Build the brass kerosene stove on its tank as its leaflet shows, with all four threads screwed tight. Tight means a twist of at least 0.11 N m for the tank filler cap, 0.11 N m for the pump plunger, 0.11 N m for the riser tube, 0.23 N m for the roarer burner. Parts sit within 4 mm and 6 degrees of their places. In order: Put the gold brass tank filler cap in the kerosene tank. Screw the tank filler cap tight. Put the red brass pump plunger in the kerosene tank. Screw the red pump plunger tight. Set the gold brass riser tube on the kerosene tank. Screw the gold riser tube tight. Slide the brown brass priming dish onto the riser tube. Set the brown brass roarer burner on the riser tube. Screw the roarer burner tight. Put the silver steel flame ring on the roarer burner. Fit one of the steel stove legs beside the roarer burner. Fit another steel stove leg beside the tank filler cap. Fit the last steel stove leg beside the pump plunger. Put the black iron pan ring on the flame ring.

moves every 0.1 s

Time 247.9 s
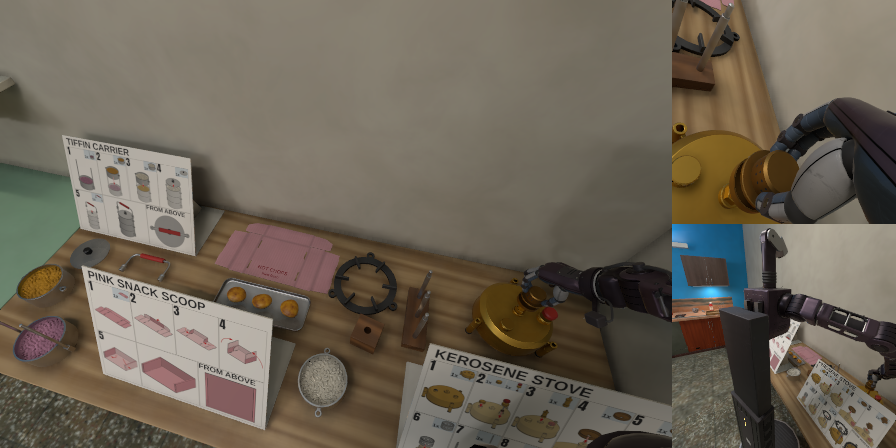C552 R610660328500600499458500591030t511517604i520559605m505560605r491534551l482533546e611569266

R498499500500548500500r500500498l500500498
R498499501501540500500
R499499502501535500500
R499499501500539499500t504515497m500493498r500501498l500501499e498498507
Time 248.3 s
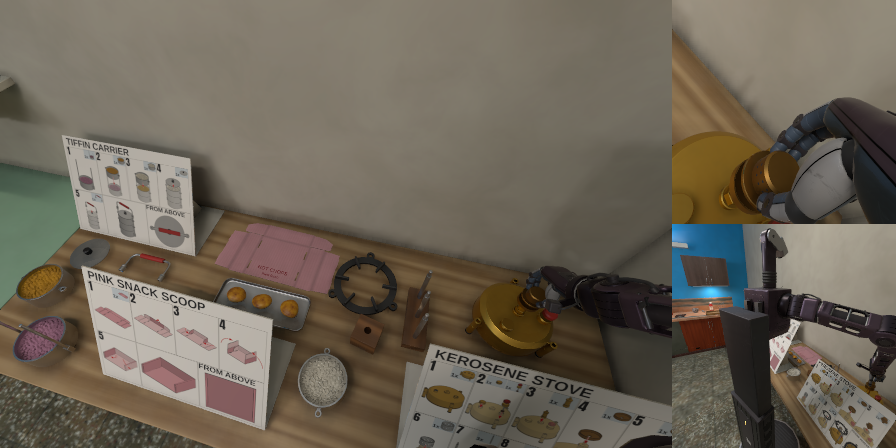C552 R610660328499600501514499599030t511517604i520559605m505560605r492534549l482533544e612563265

R499499501499546499500
R499500500499552500500
R499500500499554500500
R498499500499554499500r500501499l500501499
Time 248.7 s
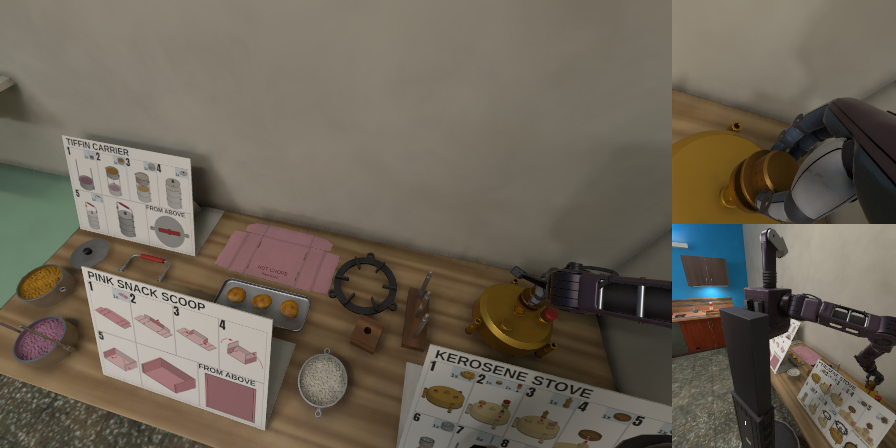C552 R611660327499600500577501564029t512518605i520559605m505560605r492535548l482534544e610565269

R498499500499554499500
R498500500500554499500e481511531
R498500500500554500500
R498499501500554500500e477510531
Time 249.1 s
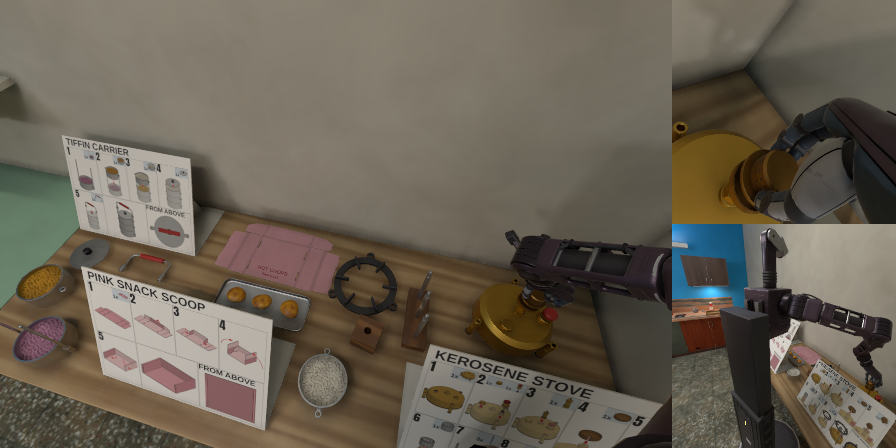C552 R611660327500600501600500493029t513518605i520560605m505560605r492535547l481535543e603569281

R498500500499554500500
R498500500499547500500t501507498i499496499m500497499e476507528
R498500500500533500500t499500500i500499500m500500501
R498499501t499498500i500502500m500502500e489499513
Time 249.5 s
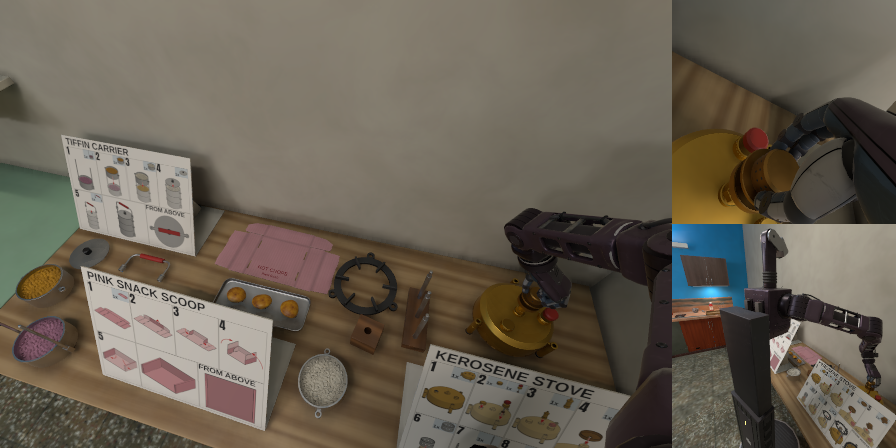C552 R611660327500600500580500439031t512517604i521561605m505561606r492535547l481535543e595572290

R498499500500497500500t500496500i500504500m500504500
R499499500500478500500t500495500i500505500m500505499r500500501l500500501
R499500500500461500500t500496500i499505500m500505500r500498503l501498504
R500499499500450500500t500498500i499502500m500502500r500499505l500499503
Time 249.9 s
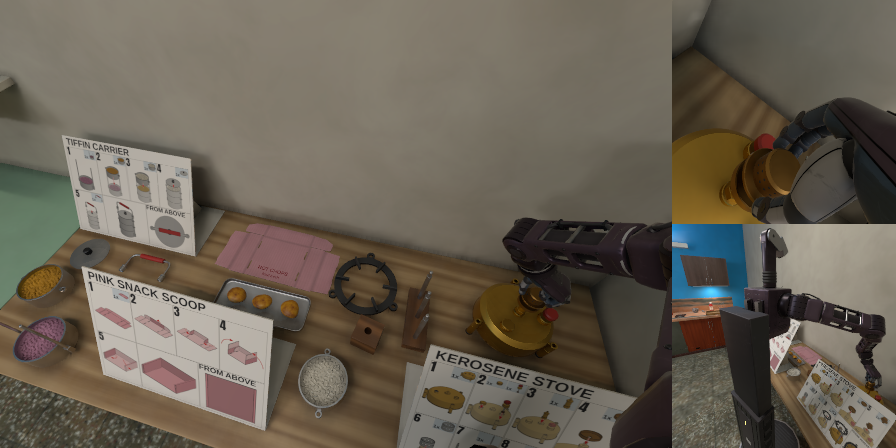C552 R611661328500600500596500472042t512512604i520566605m505567605r492534549l482534545e597569289

R499499499500446500500l501498504e524492471
R499499499501445500500r500500502l500500503
R499499499501445500500r500500502
R499499499501445501500l500500501
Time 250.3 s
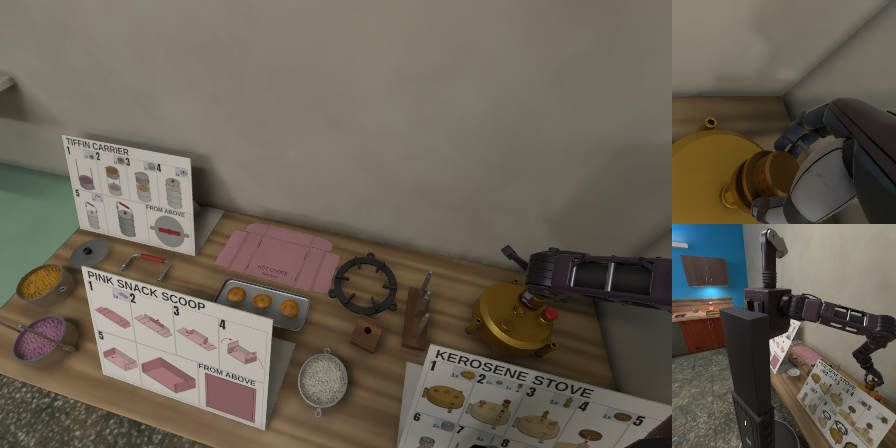C552 R610660328500600500588500548042t513512604i520566605m505566605r492534553l482534548e606566277

R499500499500446501500r500500502l500500501e517496466
R499499500500446500500r500500502
R501499500501446500500
R500499500501445500500
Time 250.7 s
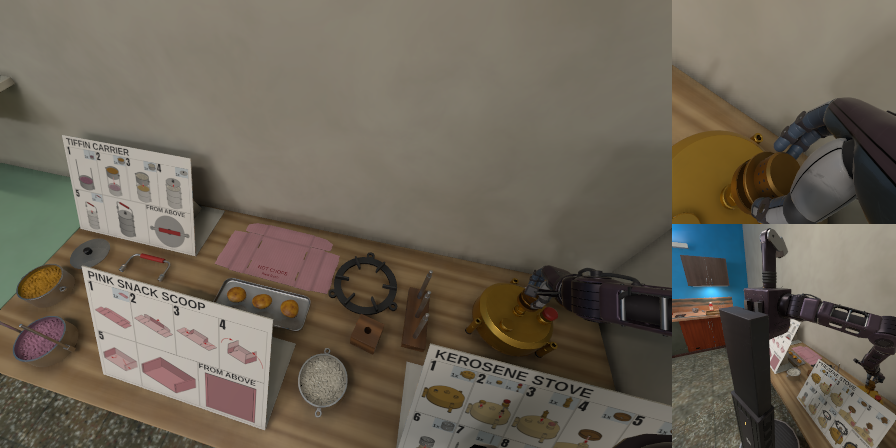C552 R610660328500600500530500595042t513512604i520566605m505566605r492534555l482533549e612564266

R500499500501446500500r500500501l501500501
R500499500500445500500
R501499499499446500500
R501499500500446501500l500499500
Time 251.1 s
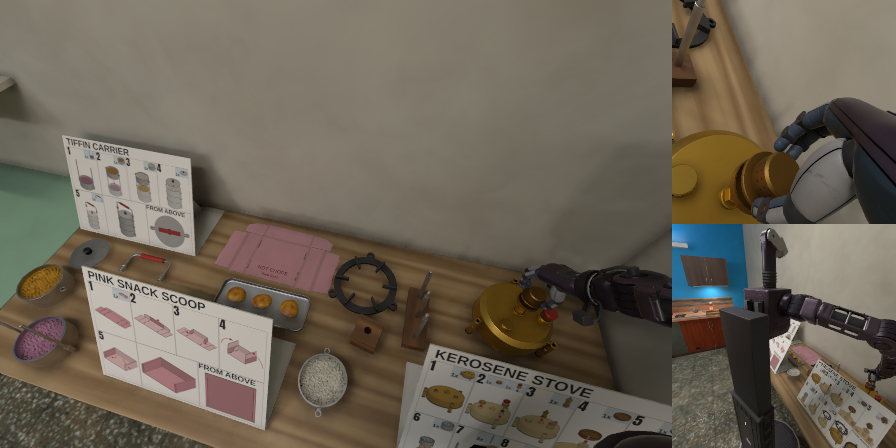C552 R610660328501600500454501589042t513512604i520566605m505566605r492534555l482533550e611566265

R500499500500446501500
R499499500500454501500t500505500i500495500m501495500
R498498500500467500500
R498499500500485500500t500505500i500495500m500495500
